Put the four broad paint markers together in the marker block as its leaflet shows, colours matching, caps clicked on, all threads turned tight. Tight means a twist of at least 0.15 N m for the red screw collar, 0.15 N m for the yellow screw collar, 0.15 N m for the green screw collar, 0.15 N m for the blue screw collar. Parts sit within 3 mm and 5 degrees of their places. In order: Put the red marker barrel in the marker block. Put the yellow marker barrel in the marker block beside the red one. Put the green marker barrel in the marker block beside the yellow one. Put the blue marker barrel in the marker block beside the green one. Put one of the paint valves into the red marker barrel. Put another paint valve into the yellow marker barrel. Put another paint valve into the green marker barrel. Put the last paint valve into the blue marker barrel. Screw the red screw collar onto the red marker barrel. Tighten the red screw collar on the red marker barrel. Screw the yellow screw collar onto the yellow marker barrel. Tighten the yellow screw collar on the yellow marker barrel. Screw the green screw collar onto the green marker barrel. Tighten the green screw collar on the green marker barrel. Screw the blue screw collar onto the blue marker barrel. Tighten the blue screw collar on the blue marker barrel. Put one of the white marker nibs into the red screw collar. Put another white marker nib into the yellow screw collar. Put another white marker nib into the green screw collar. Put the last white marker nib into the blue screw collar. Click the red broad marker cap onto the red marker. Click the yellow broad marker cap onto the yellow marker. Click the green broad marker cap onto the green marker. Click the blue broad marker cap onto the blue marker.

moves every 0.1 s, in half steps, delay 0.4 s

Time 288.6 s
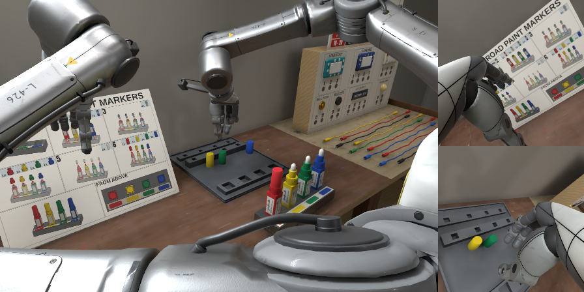C525 R502595470502600500523500597035t514525634i526576635m507577635r489543571e576510436 L438561388500600500562500421104t509510633i525388635m507387635r489387631e426548292

R497532505501494504500
R502516499
hold
hold
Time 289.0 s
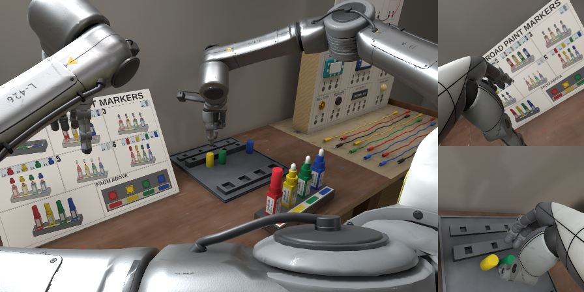C525 R497606480501600500506500600035t514525634i526576635m507577635r489543571e574519438 L438561388500600500562500421104t509510633i525388635m507387635r489387631e426548292

hold
R501514497t500503500i500498500m500497500
R501530496t500505500i499498500m500498500r500500499
R501542496t500500501i500499500m500500501r500499500
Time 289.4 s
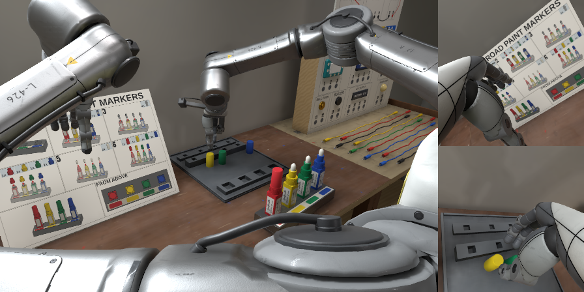C525 R497608480500600500505500600035t514525634i526576635m507577635r489543571e574520438 L438561388500600500562500421104t509510633i525388635m507387635r489387631e426548292

R501540497t500502500i500497500m500498500r500500501
R501530497t501504500i500494500m500494500r500500501
R503518497t501509500i500491500m500490500
R503510497t501508500
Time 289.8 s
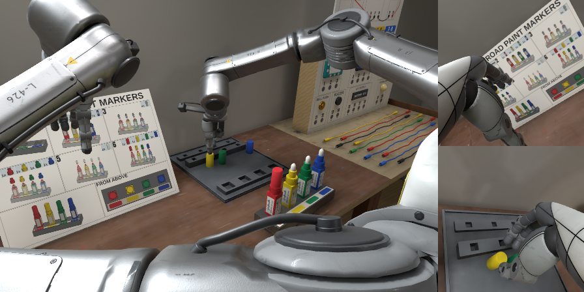C525 R497613479500600500505500600030t515528634i526574635m507575635r489543571e573523438 L438561388500600500562500421104t509510633i525388635m507387635r489387631e426548292

Rt501508498i499497499m499497499r500500498
R502502499t501518494i498494498m499493496r500500497
Rt503527489i498489496m499488494r500500497
Rt502526490i498488496m500488494r500500497
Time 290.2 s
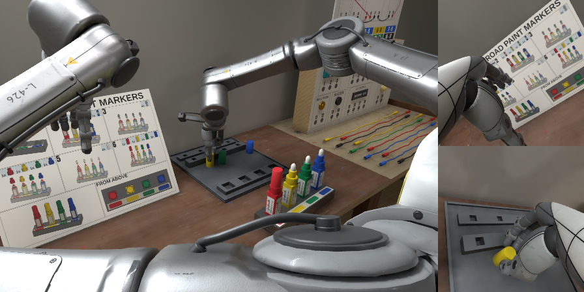C525 R497618479500600500505500600019t516533635i526567635m507568636r489543572e572526438 L438561388500600500562500421104t509510633i525388635m507387635r489387631e426548292

Rt502526490i498486495m500486494r500500497
Rt502526490r500500497
Rt502526490r500500497
R504496499t502526489r500501497
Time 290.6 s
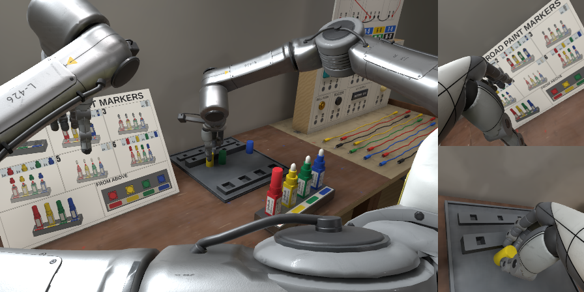C525 R496618479500600500505500600016t516536633i525567635m507568635r489543568e572526438 L438561388500600500562500421104t509510633i525388635m507387635r489387631e426548292

R504478499t502526489m499486494r500501497e497488497
R506456494500498500500t502526490r500501497
R519434479501492502500t501523491i498488496m499487494r500501497
R535424464500484500500t500517494i499491497m499490496
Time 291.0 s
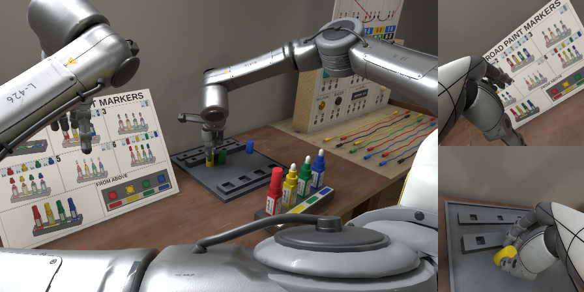C525 R497618479500600500505500600016t516535633i525566635m507568635r489544564e572526438 L438561388500600500562500421104t509510633i525388635m507387635r489387631e426548292

R550422446500480500500t500519494m499489496r500501499
R559428435500478500500t501522492i498489496m499488495r500502499
R564436429500476500500t501525490i498488496m500486494
R565442429499476498500t501527490i498487496
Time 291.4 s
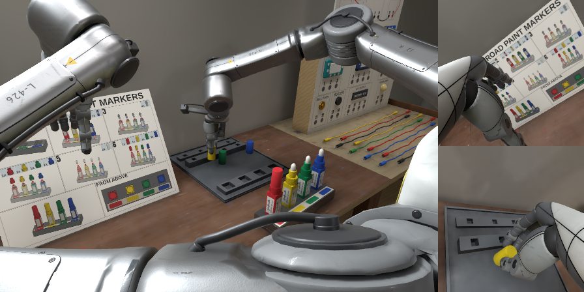C525 R501605474499600501497499600016t516535633i526566635m506568635r489545561e578516439 L438561388500600500562500421104t509510633i525388635m507387635r489387631e426548292

R569448426499478498500t501526490
R570452423499478498500t501526490e572454490
R569454421499478498500t501526490e571458486
R569456421499478498500t501527490e573464485
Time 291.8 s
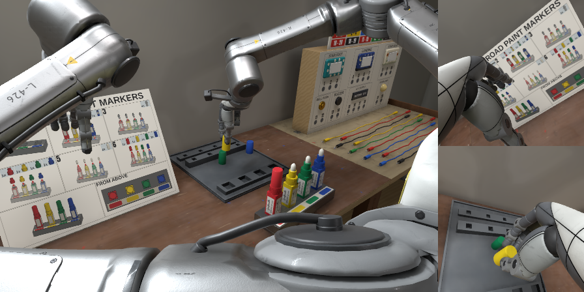C525 R514592460499600502481498598016t516535634i526566635m507568635r489547560e595502439 L438561388500600500562500421104t509510633i525388635m507387635r489387631e426548292

R571460421497476499500t501527489e577472484
R571464419497476499500t501527489
R573468418499478498500t501526489
R571472421499478498500t501526490
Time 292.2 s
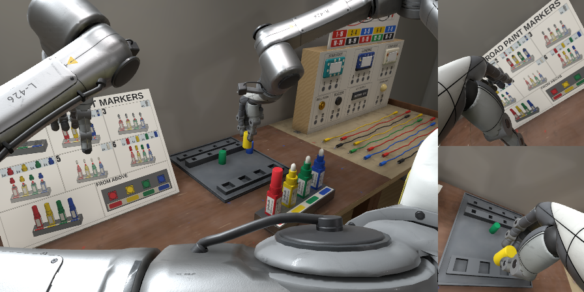C525 R526584446498600503467497594016t516535634i527565635m507568635r489547560e611492436 L438561388500600500562500421104t509510633i525388635m507387635r489387631e426549292

R564482429499480498500t501526490
R553492441499484498500t501526490
R533508460497490499500t501526490e519500494
R517520480t501526490
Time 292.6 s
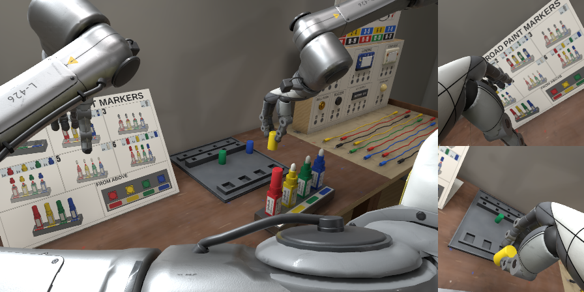C525 R541577430498600503452496588015t516535633i527566635m507568635r489547560e628488432 L438561388500600500562500421104t509510633i525388635m507387635r489387631e426549292

R506518492t500523492i497490496m499487495
R503506495499500498500t499518494i497492497m499490496
Rt499518494
Rt500518494
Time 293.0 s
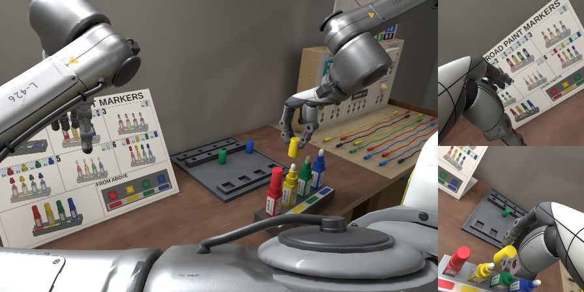C525 R548579422498600502446497584016t516535634i527566635m507568635r489547560e634488431 L439561388500600500562500421104t509510633i525388635m507387635r489387631e426549292

Rt499518494
Rt499518494
R500500500t499518494
R499500498t499518494
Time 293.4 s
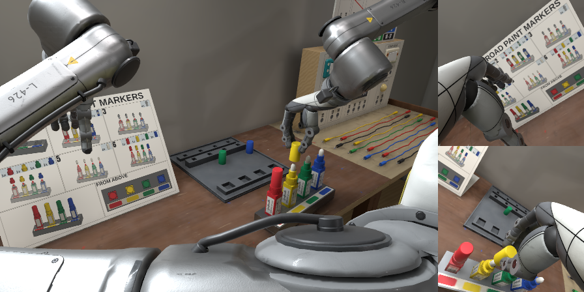C525 R549579421498600502446497584016t516535634i525566635m506568635r489547560e633488431 L439561388500600500562500421104t509510633i525388635m507387635r489387631e426549292

Rt499518494
Rt499518494
Rt499518494
Rt499518494
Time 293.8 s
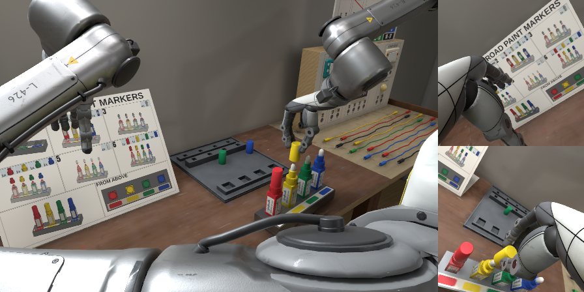C525 R548580421499600502446497584016t516535634i525566635m506568635r489547560e633488431 L438561388500600500562500421104t509510633i525388635m507387635r489387631e426549292

R502504499t498518494
R502514499498500501500t498518494
R502522499497500499500t498518494
R502526499t498518494
R501522497t498518494
R501514497t498518494
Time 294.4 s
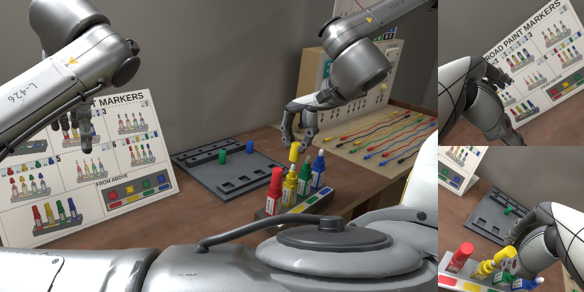C525 R548581421499600502446498584016t516535634i525566635m506568635r489547560e632489432 L438561388500600500562500421104t509510633i525388635m507387635r489387631e426549292

R501506497t498518494
Rt497518494
Rt497518494
Rt497518494
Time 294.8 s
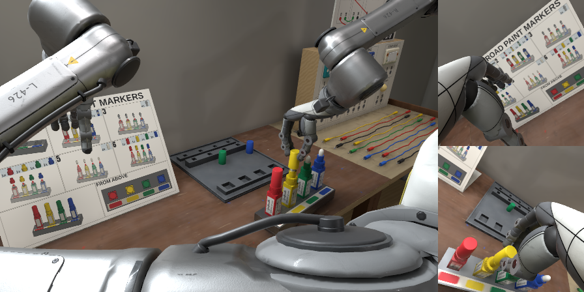C525 R548585421499600501446499584016t516535634i525566635m506568635r489547560e630491434 L438561388500600500562500421104t509510633i525388635m507387635r489387631e426549292

Rt497518494i499492497
R502500499t497518494
R502502499t497518494
R502506499t497518494
R501514497t497518494
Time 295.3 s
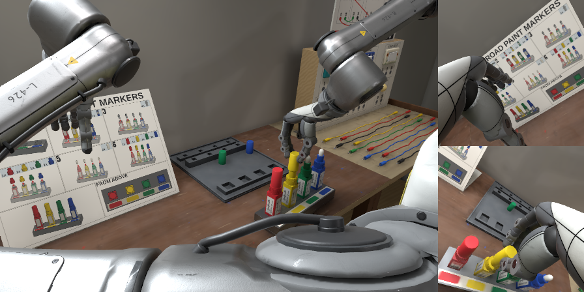C525 R548586421499600501446499584016t516535634i525566635m506568635r489547560e630491434 L438561388500600500562500421104t509510633i525388635m507387635r489387631e426549292

R501518497t496518494
R503524497t497520493i499490497m500489496
R504530499t497523492i498488496m500487495
R504530499t497525491i498487496m500485494
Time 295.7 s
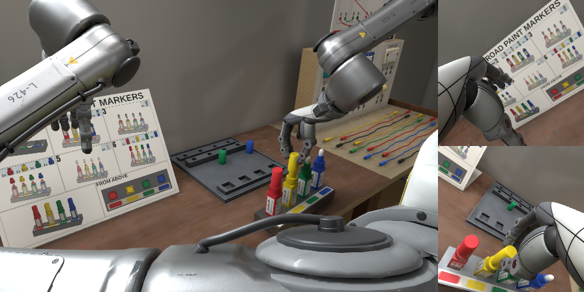C525 R548587421499600501446498584016t516535634i525566635m506568635r489547560e629492434 L439561388500600500562500421104t509510633i525388635m507387635r489387631e426548292

R502520499t496519494i498493498m500489496
R503516497t496519493
R503518497t497523491i498492497m499489496e485506505
Rt497526490i499491497m499488496
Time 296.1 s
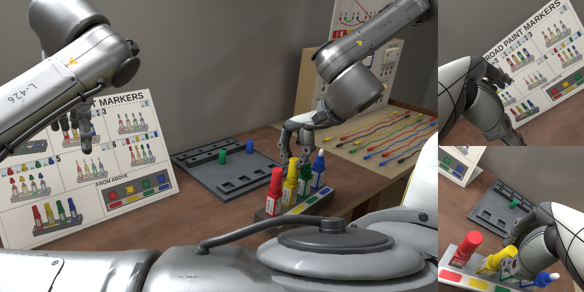C525 R548592422499600501446499584015t516535634i526565634m507568634r489547560e627494436 L438561388500600500562500421104t509510633i525388635m507387635r489387631e426549292

R504508501t497527490i499490497m499487495
R504498501t503527489i498490496
R504490499t503527489
R504484499t503527489
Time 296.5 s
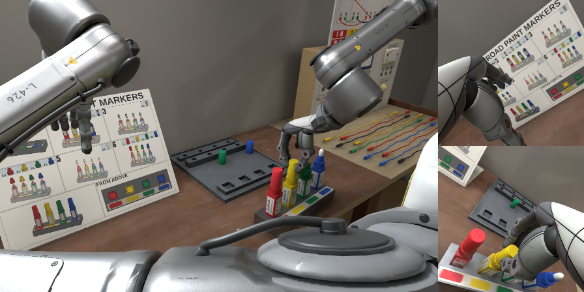C525 R548593421499600502445498584015t516535633i526564634m507568634r489547560e625494436 L438561388500600500562500421104t509510633i525388635m507387635r489387631e426549292

R501482497t502524491i498491497m499488495
Rt502518494i499493498m499490496
Rt502518494
Rt502518494
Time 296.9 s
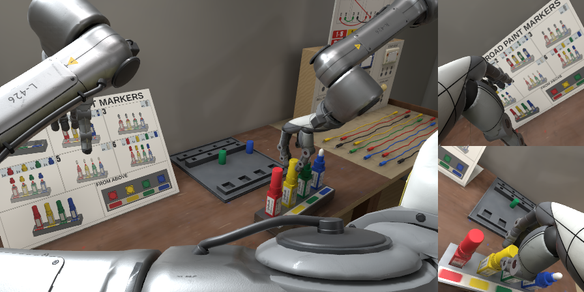C525 R548591422499600501446499584015t516535633i525565634m507568635r489547560e627494435 L438561388500600500562500421104t509510633i525388635m507387635r489387631e426549292

Rt502519494
R503502497t502519494
R503512497t502519494
R501514497t501510497i499496499m500495498
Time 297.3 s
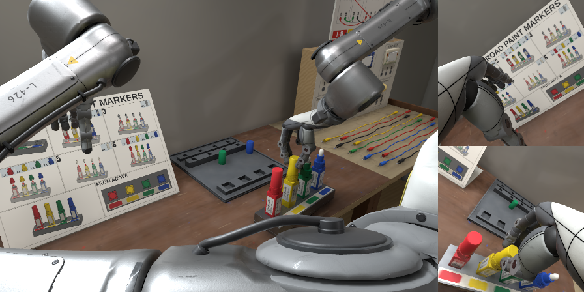C525 R548590421499600501446499584015t516535633i526565634m506568635r489547560e627493435 L438561388500600500562500421104t509510633i525388635m507387635r489387631e426549292

Rt500500499i500499500m500499500
R502500499500498500500t500499500i500501500m500501500
hold
R502498499500496500500t500501500i500502500m500501500
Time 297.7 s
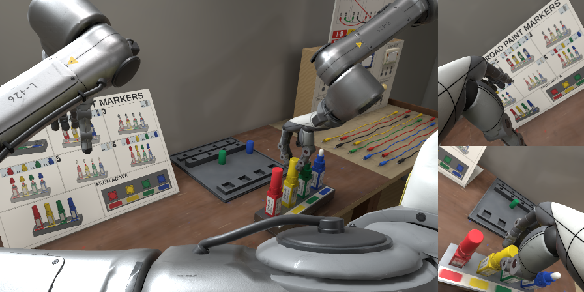C525 R548592421499600501446499584016t516535634i526565634m506568635r489547560e626494436 L439561388500600500562500421104t509510633i525388635m507387635r489387631e426549292

Rt500500499m500501500
R502500499500496500500t499496500i500505500m500505500
R501500497500496500500t499495500i500504500m500505500
R501486497t499496500i500503500m500503500
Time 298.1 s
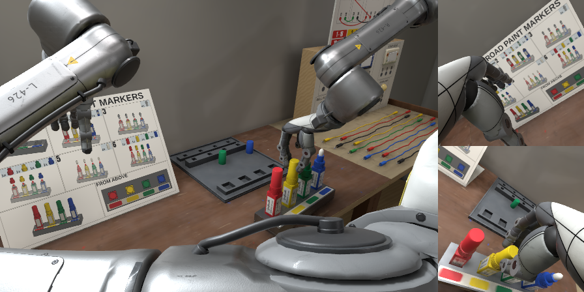C525 R548592421499600501444499583020t516533634i526567635m506570635r489547560e627494436 L438561388500600500562500421104t509510633i525388635m507387635r489387631e426549292

R501466497501498502500i500502500m500499500r500499503
R496444508501500502500t499497500i500505500m500502500r500499505
R486426521500502500500r500499506e528470476
R470432545500504500500i500504501r500499506e514474483
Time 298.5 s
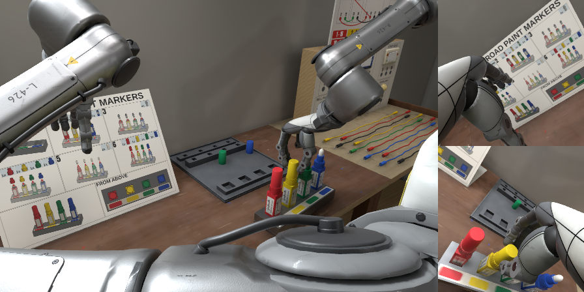C525 R548592421499600501442499582028t515528634i526571635m506575635r489547560e628494436 L438561388500600500562500421104t509510633i525388635m507387635r489387631e426549292

R455456571500504500500r500499505e491492497
R444486587500506500500m501500500r500498504e470508512
R439506593500506500500t500499500r500498503e454516519
R441518592500506500500r500499502e446520521
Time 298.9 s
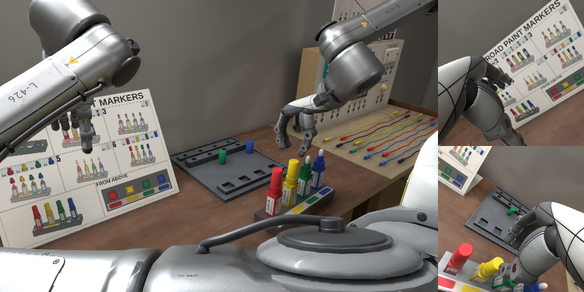C525 R545578426499600501443498582034t515526634i526575635m506576635r489546566e634489431 L439561388500600500562500421104t509510633i525388635m507387635r489387631e426549292

R442526590e443526525
R444532587501506502500e439532526
R446538587501506502500e436538524
R445544585503506501500e434542523
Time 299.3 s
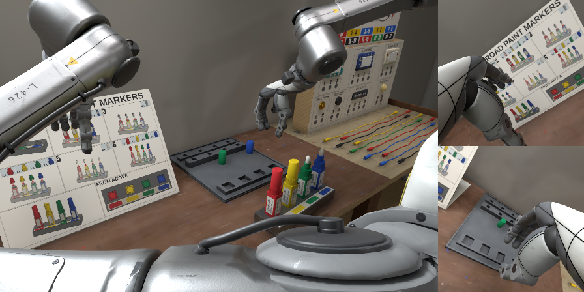C525 R531579447500600500447500585035t514525634i526576636m507577635r489543571e626491434 L438561388500600500562500421104t509510633i525388635m507387635r489387631e426549292

R445548585503506501500e431548522
R448552580503506501500e431554520
R451558576503506501500e432560517
R457562568e440562515
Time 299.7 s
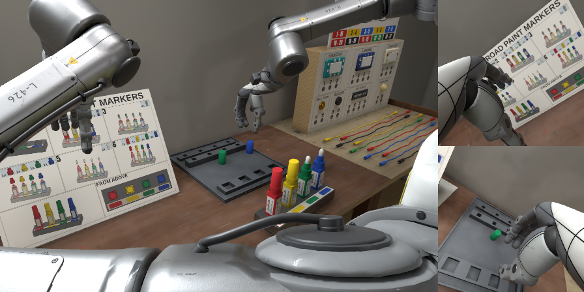C525 R519587465501600499450501587035t514525634i526576636m507576635r489544571e613498439 L438561388500600500562500421104t509510633i525388635m507387635r489387631e426549292

R466562553501504504500e447560513
R479556534503504503500
R490546516
R497530503
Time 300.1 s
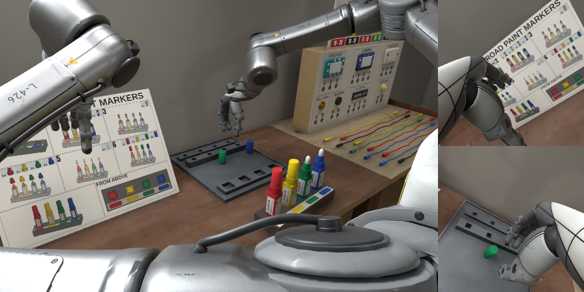C525 R510598479501600499453501588035t514525634i526576636m507576635r489544571e600509442 L438561388500600500562500421104t509510633i525388635m507387635r489387631e426548292

R501514497
hold
R501500497500500500500
hold
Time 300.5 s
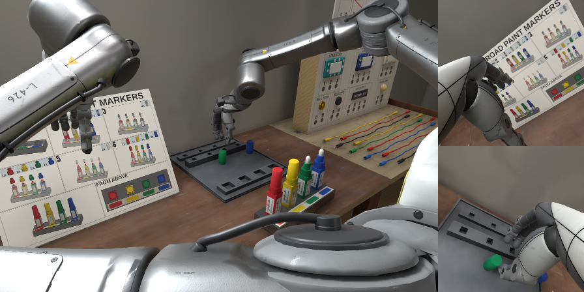C525 R507607484500600500454500589035t514525634i526576636m507576635r489544571e595516443 L438561388500600500562500421104t509510633i525388635m507387635r489387631e426548292

hold
R504514499t500502501i500497500m500497501
R504530499t500502500i500498500m500499500
R501542497t501510499i499494499m500495499r500500498
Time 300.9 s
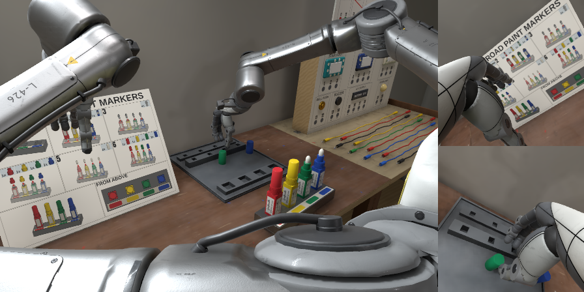C525 R507608484500600500454500589035t514525634i526576636m507576635r489544571e594516443 L438561388500600500562500421104t509510633i525388635m507387635r489387631e426548292

R501542497t500502500i500498500m500498500r500499500
R501530497t501503500i500495500m500495500r500500501
R504518499t500503501i500493501m500493501r500500501
R503508497t501508500i500495500m500495500
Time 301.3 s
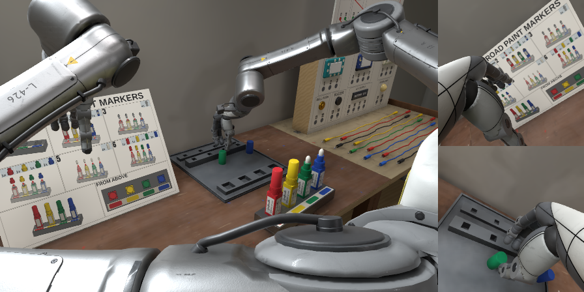C525 R507615484500600500454500589027t515530634i525572635m507573635r489544570e593519444 L438561388500600500562500421104t509510633i525388635m507387635r489387631e426548292

R503504497t501503500i500494500m500495500
R501500497t500505498i500496498m500497498
Rt501515495i499490497m499491496r500500497
Rt503527490i498487495m499487494
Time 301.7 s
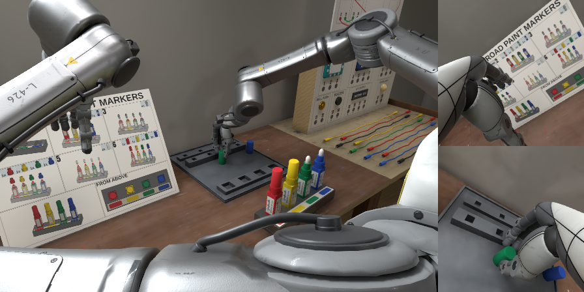C525 R507618484500600500454500589019t515532635i525567636m507568636r489543571e592522444 L438561388500600500562500421104t509510633i525388635m507387635r489387631e426548292

Rt503529489i497486495r500500497
Rt503529489i497486495m499487495r500500497
Rt503528489r500500497
R502496499t503528489r500500497
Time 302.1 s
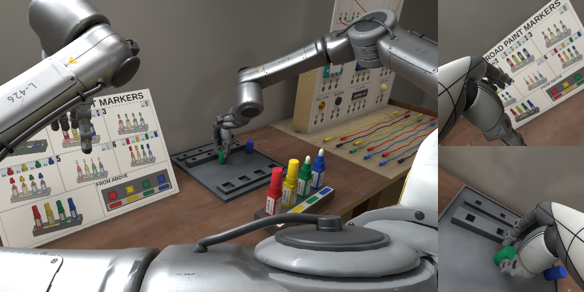C525 R507618484500600500454500589016t516533634i526565635m507566635r489543569e592522444 L438561388500600500562500421104t509510633i525388635m507387635r489387631e426548292

R503480497t502527489m500487494r500501497
R508458493t502526490r500501497
R521438479t502526490r500501497
R537428463500498500500t502525491r500501497
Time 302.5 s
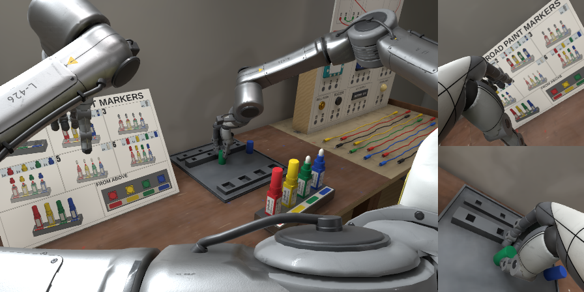C525 R507618484500600500454500589015t516534634i526565635m506566635r489543566e592522444 L438561388500600500562500421104t509510633i525388635m507387635r489387631e426548292

R551426450500496500500t502525491m500488495
R560430443500496500500t502524491r500501498e563442488
R564438438498496501500t501524491i498486495r500502499e565446486
R565442433497496499500t501524491
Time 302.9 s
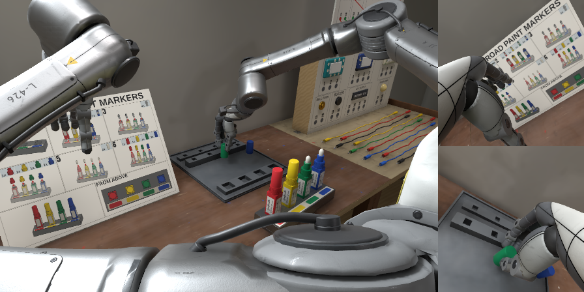C525 R512606479499600501453499588015t516534634i526565635m506566635r489545561e598514444 L438561388500600500562500421104t509510633i525388635m507387635r489387631e426548292

R568446430499496498500t501523492
R570450429499496498500t501523492i497487496
R572454429499496498500t501523492m499489495
R574456428497496499500t501523492i497488496
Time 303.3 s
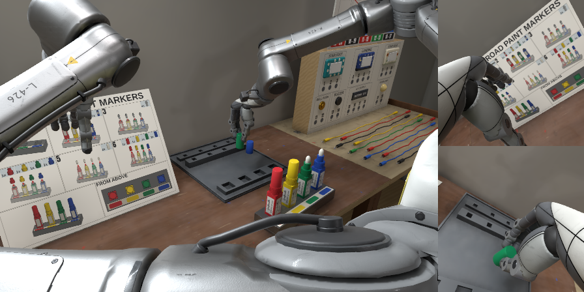C525 R523594468498600501451498587015t516534634i527565635m507566635r489547560e613502441 L438561388500600500562500421104t509510633i525388635m507387635r489387631e426548292

R573460426497496499500t501522492e573478473
R573462426499496498500t501522492e573480471
R571466427499496498500t501522492e573488471
R570472429t501522492e571498471
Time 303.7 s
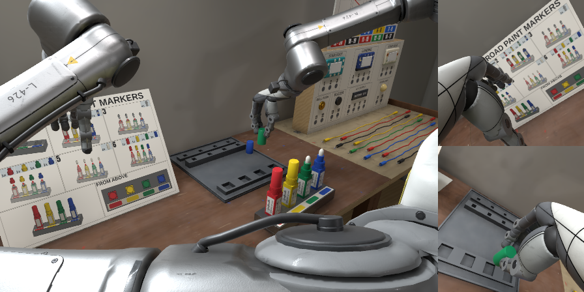C525 R537585454498600502449497586015t516534634i526565636m506566635r489547560e630496436 L438561388500600500562500421104t509510633i525388635m507387635r489387631e426548292

R564480436497498499500t501522492e563504474
R554490445499496498500t501522492e550506480
R535508464t501522492i497487495
R517520482t501522492
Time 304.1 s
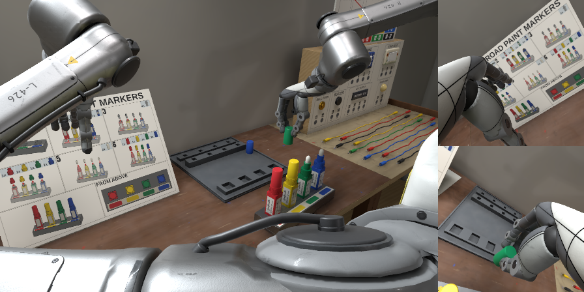C525 R554577438498600502447497585015t516534634i526565636m506566635r489547560e646493429 L439561388500600500562500421104t509510633i525388635m507387635r489387631e426549292

R506518492t501522492
R501506496497500499500t501523492
R501498497t501523492m500489495
Rt501524492
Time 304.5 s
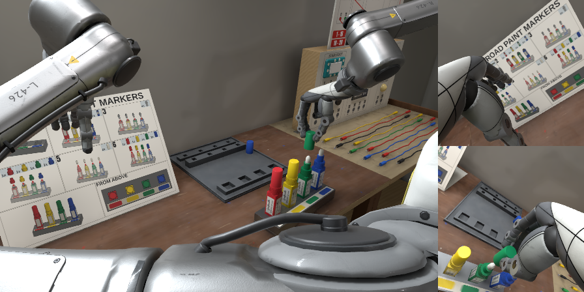C525 R560579432498600502445497584015t516534634i526565636m506566635r489547560e654494427 L439561388500600500562500421104t509510633i525388635m507387635r489387631e426549292

R501500497t500523492
R502508499501500502500t500523492
R502518499499500503500t500524491
R502524499499500503500t500524491
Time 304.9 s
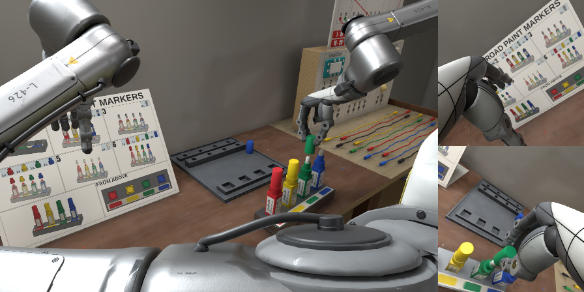C525 R560579432499600501445498584015t516534634i526565636m506566635r489547560e654495427 L439561388500600500562500421104t509510633i525388635m507387635r489387631e426548292

R501526497t500523491
R501520497t500524491
R501510497t500524491
Rt500524491i498486495
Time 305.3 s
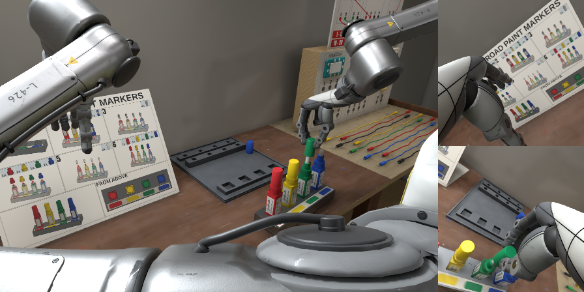C525 R560583432498600501445498584015t516534634i526565636m506566635r489547560e653496428 L439561388500600500562500421104t509510633i525388635m507387635r489387631e426548292

Rt500524491
Rt500524491
Rt500524491
Rt500524491
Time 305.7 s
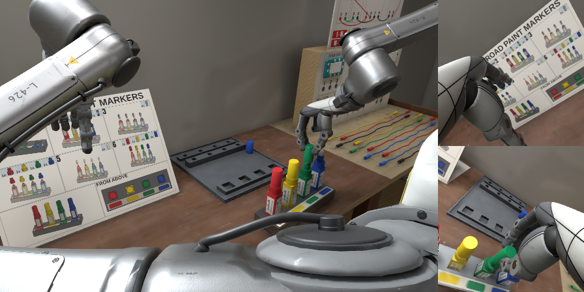C525 R560586432497600501445498584015t516534634i526565636m506566635r489547560e652497429 L439561388500600500562500421104t509510633i525388635m507387635r489387631e426548292

R500502500t500524491
R500506500t500524491
R501512497t500524491
R501516497t500524491
R501520497t500523492
